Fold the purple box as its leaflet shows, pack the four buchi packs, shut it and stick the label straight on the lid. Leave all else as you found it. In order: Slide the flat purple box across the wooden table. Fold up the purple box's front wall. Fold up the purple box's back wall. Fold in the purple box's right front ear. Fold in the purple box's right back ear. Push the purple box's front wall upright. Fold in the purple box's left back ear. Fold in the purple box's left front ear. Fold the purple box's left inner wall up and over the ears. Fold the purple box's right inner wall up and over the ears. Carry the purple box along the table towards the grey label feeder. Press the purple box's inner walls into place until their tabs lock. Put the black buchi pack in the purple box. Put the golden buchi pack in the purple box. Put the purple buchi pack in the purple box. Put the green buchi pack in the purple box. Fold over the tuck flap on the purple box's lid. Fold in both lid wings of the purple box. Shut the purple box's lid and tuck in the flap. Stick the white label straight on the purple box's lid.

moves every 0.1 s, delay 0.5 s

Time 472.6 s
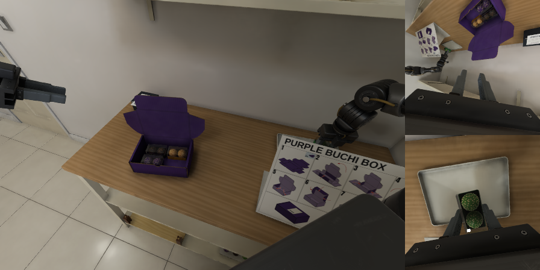C546 R620643374505598518599497486045e638553309 L412563349574553541452500588028e355540257 E476546

R445496507500485501500e476496527
R445497505500485501500e476497526
R445497503501485502500
R445497499501484502500
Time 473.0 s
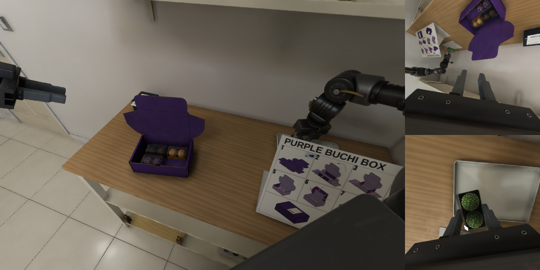C546 R597641379502599517600497508045e629552322 L412563349574553541452500588028e355540258 E476546

R445497497501484502500
R445498494502484502500
R445498492502484503500
R446497489502484503500
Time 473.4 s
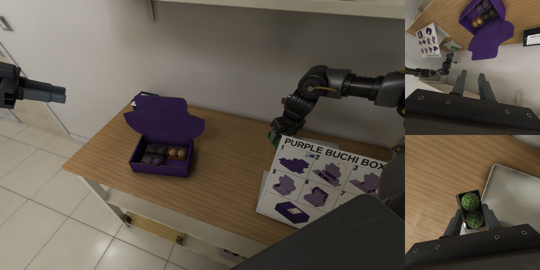C546 R574639382497599517595498530045e619550333 L412562349574553541452500588028e356539258 E476546

R446497487502483502500e471499518
R447498485502483502500e469497517
R446498484502483502500
R447499484502483501500
